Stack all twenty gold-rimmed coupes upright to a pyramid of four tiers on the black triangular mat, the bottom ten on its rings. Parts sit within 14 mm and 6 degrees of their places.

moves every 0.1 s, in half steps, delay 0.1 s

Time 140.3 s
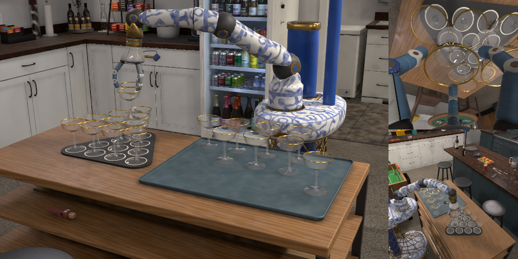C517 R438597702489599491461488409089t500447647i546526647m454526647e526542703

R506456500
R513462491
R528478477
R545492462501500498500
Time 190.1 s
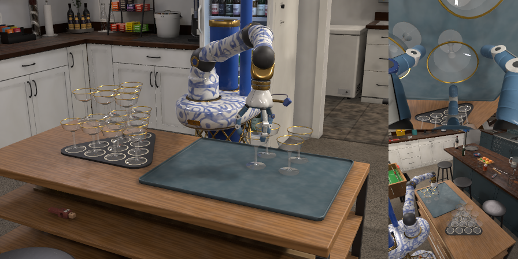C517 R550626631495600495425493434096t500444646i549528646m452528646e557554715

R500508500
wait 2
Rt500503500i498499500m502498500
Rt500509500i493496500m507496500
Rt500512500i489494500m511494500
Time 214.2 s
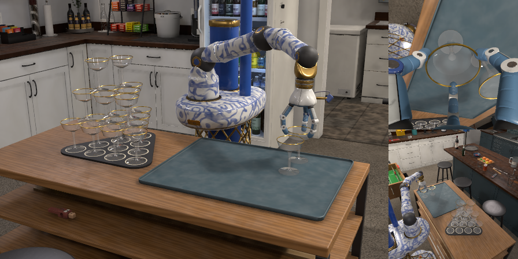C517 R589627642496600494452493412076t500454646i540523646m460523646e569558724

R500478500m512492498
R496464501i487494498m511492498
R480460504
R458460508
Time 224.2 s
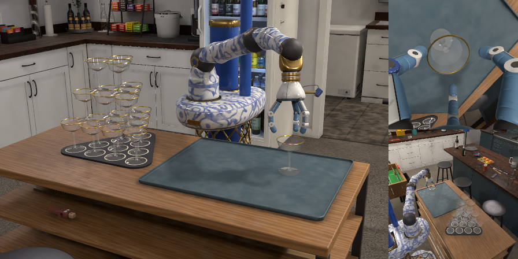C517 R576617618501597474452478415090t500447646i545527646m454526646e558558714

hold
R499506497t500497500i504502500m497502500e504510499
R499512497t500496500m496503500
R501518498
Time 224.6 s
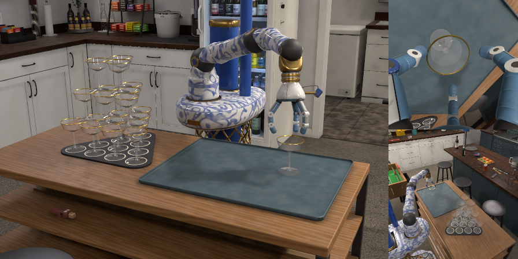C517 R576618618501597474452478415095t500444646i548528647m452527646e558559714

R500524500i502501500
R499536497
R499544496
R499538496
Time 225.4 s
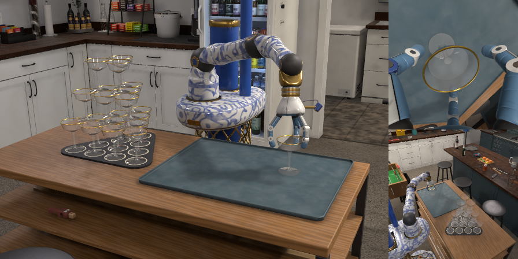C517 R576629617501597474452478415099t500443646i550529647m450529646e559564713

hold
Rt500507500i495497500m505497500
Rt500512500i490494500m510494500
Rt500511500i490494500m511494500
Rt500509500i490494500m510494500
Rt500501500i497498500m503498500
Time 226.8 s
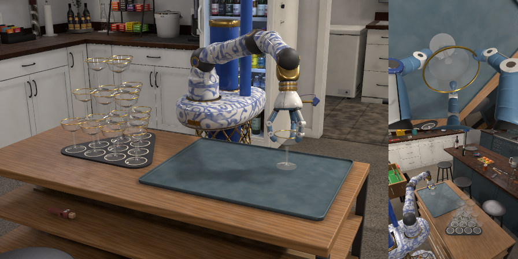C517 R571622619501597474451478416072t500455646i538521646m462522646e560557716

R424440535500504500500e503438539
R417436537501506503500e495440536
R415436537501506503500e484440533
R414438536502504501500e479442529
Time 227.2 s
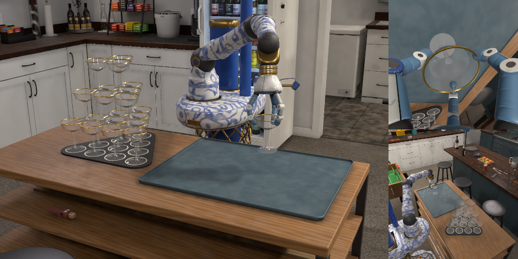C517 R554609626500596473448477417072t500455646i538521646m462522646e558543724

R414436536502504501500
R415438537502506501500m511492498
R413438538501506503500
R414436536501504503500
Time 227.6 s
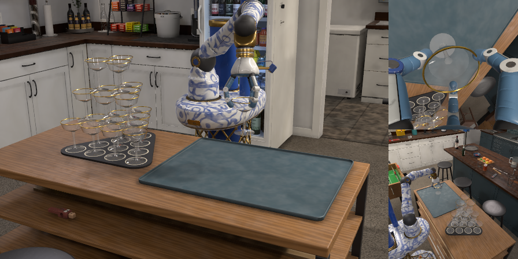C517 R536596634499596474446477419072t500455646i537521646m462522646e552531731

R414436536502504501500e468462522
R414438536502506501500e469466520
R415438537502506501500e464468520
R414436536502506501500e463470518
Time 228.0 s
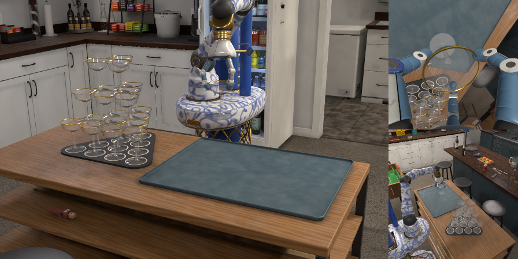C517 R518583642498597474443478421072t500455646i537521646m462522646e545522736

R414438536e463472518
R414438536499504502500
R414438536501506503500
R415438537502506501500
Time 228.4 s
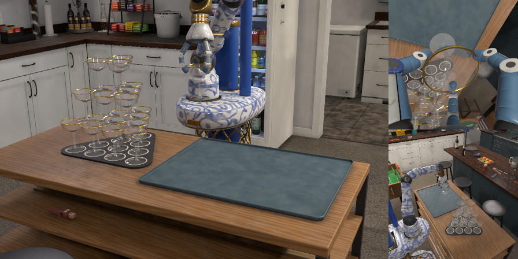C517 R499570649497596474441477423072t500455646i537521646m462522646e536516739

R415438537502506501500
R415438537e461488503
R415440537500504500500i491494499m511491498e461492498
R415440537500506500500e458492495
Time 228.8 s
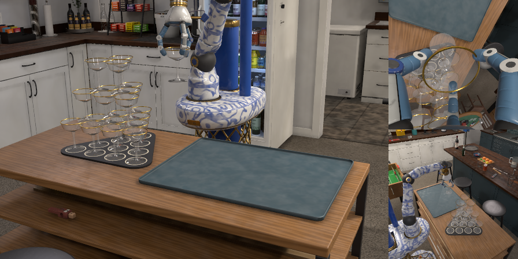C517 R481557657496597474439477424072t500455646i537521646m462521646e527513740

R415438537502506501500e455494490
R416440535502504501500e452498485
R415442532500504500500e446504479
R413444532500506500500e439510475
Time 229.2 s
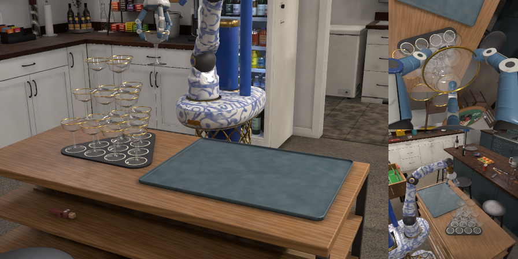C517 R463543665496597474436478427072t500455646i537521646m461521646e516512737

R411446531e430514470
R407456530500504500500
R403468531500504500500
R404484533500504500500
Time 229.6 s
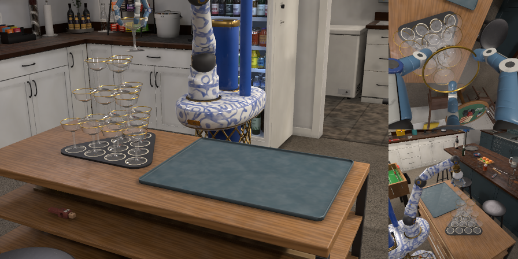C517 R442534671495597475434478429072t500455646i537521646m461521646e499516732

R413504532499504502500
R431518527499504502500
R457526518
R479522508
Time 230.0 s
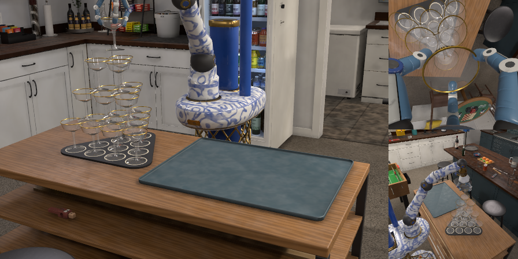C517 R427537677494597475432478430072t500455646i537521646m461521646e489518731

R492510504
hold
R500498500500502500500
hold
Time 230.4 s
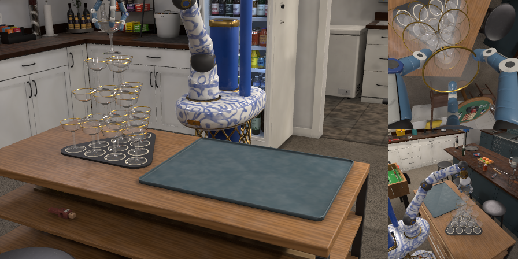C517 R426538677494597475432477431072t500455646i537521646m461521646e490518731

hold
R500502500
R500506500
R500508500
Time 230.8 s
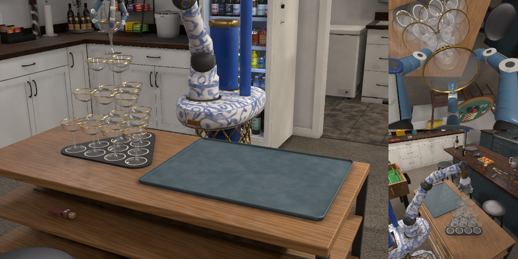C517 R426539677494597475431478431072t500455646i537521646m461521646e490518731

R500508500
R500510500
R500510500
R500510500e510502495
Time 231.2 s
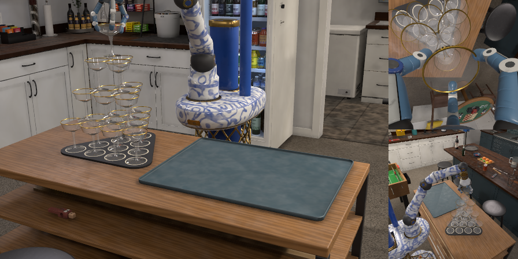C517 R426541677494597475431478431072t500455646i537521646m461521646e492517731

R500508500e508502494
R500508500e505502497
hold
hold
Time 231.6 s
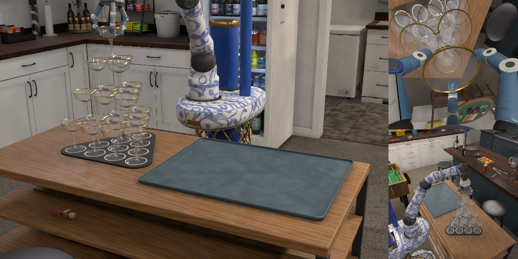C517 R426543677494597475431477431072t500455646i537521646m461521646e493518730

hold
Rt500509499i493495499m509492498
Rt500504500i497498500m504497500
Rt500499500i500501500m500501500
Ri501501500m499501500
Rt500499500i501501500m499501500
Rt500498500i502501500m498501500
Rt500496500i504502500m496502500
Rt500492500i508505500m493504500
Rt500495500
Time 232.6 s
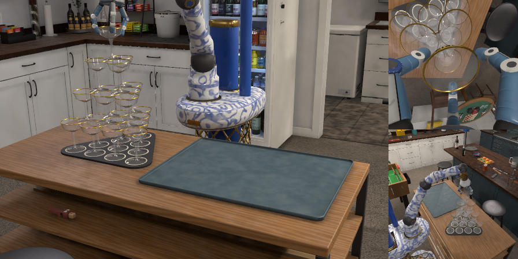C517 R426543677494597475431478431082t500450646i541523647m457524647e493518730

hold
Rm499502500
R501484503
R501464504
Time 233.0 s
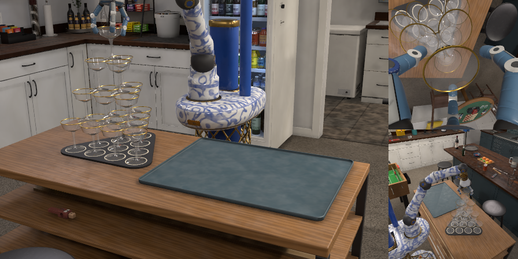C517 R426543677494597475431478431092t500446646i547527647m453527647e493518731

R500444506
R502432507
R518436522
R535448542
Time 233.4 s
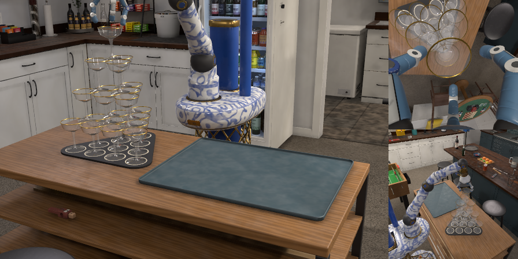C517 R427530679493597475431477431093t500446646i547527647m453527647e483519733

R556458561
R566474577
R568492584
R564506585e566446646
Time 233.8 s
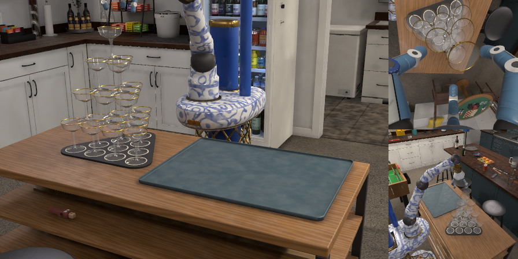C517 R439523692493596474432477431093t500446646i547527647m453527647e502508747

R554518575503502499500e499460692
R547524565503500497500e445486690
R543520557501500498500e443508646
R540514546500500500500e467516599
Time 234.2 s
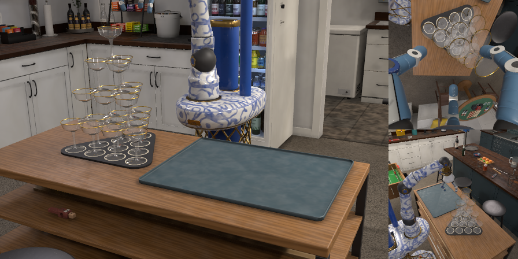C517 R451526708494597474431478431093t500446646i547527647m453527647e496504785

R533508535e486512559
R516504517e494506525
hold
hold
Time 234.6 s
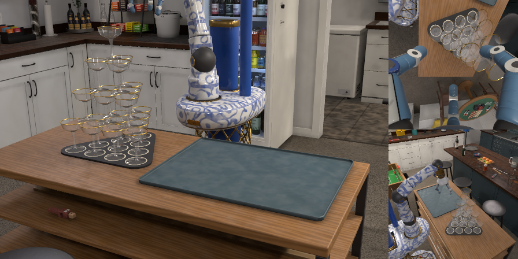C517 R456528714493596474431477431093t500446646i547527647m453527647e494506793

R503500499
hold
hold
hold
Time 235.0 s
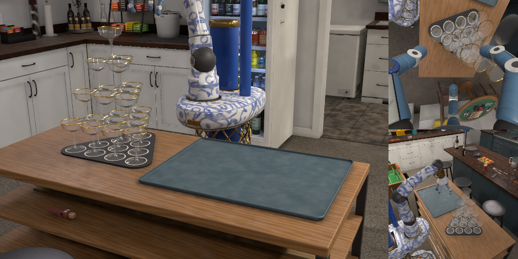C517 R457528714494597475431478431093t500446646i547527647m453527647e494506793

hold
hold
hold
hold
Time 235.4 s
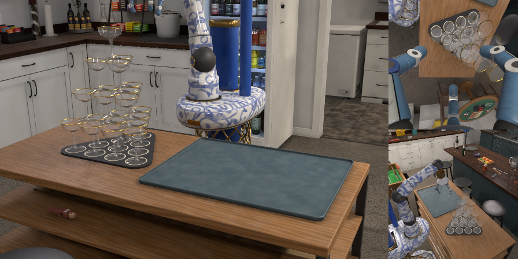C517 R457528714494597475431478431093t500446646i547527647m453527647e494506793

hold
hold
hold
hold
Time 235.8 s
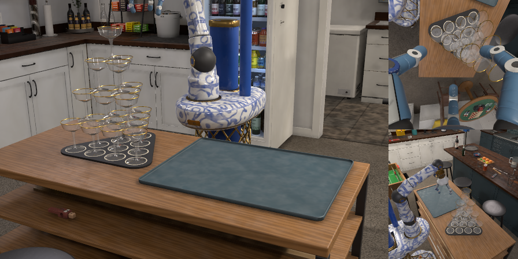C517 R457528714494597475431478431093t500446646i547527647m453527647e494506793

done
